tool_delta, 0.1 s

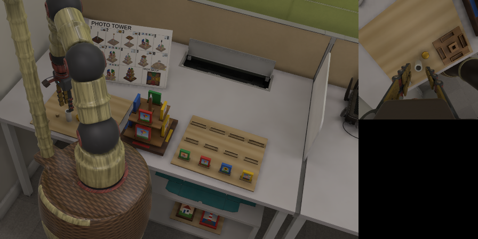R -378 1345 1306, 0 100 -1, 67 -1 -74, 44. Base. Camera 1454, 7 73 68, 100 -9 0

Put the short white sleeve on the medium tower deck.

R498501522501501500500
